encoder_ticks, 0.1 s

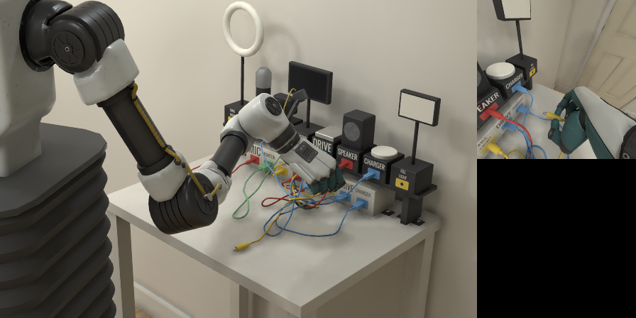R joints 5 25 96 -18 -93 118, 414 -503 95, 40 -16 -90, -37 -93 0, 1, tips 18 34 106, 19 55 108, 7 45 63, -10 43 55, -22 42 51. Torso joints 422. Base. Camera -1012 -816 809, 86 31 -41, 34 -94 1
2101,2335,3140,1838,986,3389,1,18,34,106,19,55,108,7,45,63,-10,43,55,-22,42,51,422,0,0,2048

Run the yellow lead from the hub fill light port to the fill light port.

2107,2376,3109,1873,980,3434,0,18,38,103,20,47,104,7,45,64,-10,43,56,-21,42,51,422,0,0,2048
